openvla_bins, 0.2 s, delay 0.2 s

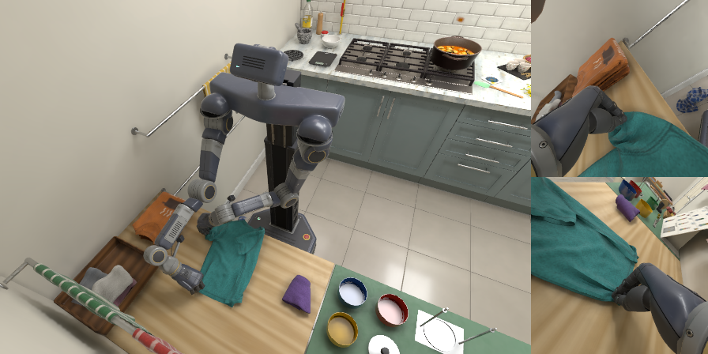R -277 434 1098, 4 65 76, 93 25 -26, 0, tips 13 45 124, 20 48 125, 3 53 126, -13 47 122, -28 49 109. L -257 237 1254, 1 65 76, 92 29 -26, 0, tips 12 -49 123, 20 -48 125, 1 -50 126, -13 -46 122, -27 -49 110. Base. Camera 1899, -6 -66 -75

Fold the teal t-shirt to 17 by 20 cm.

130 126 126 130 123 132 0 128 128 128 128 128 128 128 128 128 128 128 128 128 128 128 133 124 121 130 123 130 0 128 128 128 128 128 128 128 128 128 128 128 128 128 128 128 128 128 128
